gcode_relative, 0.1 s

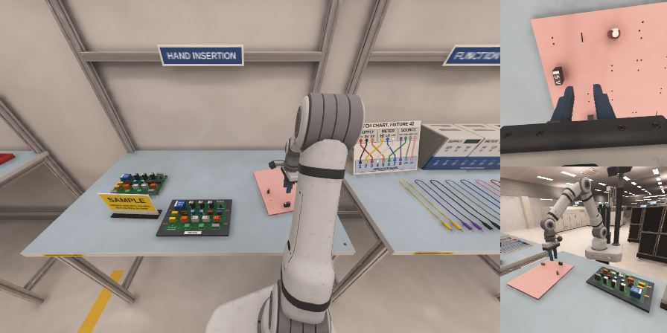R 495 -215 87, 0 1 -100, 99 -11 0, 28. Base. Head -17 38. Camera 6 124 658, 75 -24 -61, -30 -95 0

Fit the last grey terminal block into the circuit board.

G91 G1 X-1.2 Y-23.7 Z-1.0 A0.1 B0.0 C0.2 S27.7
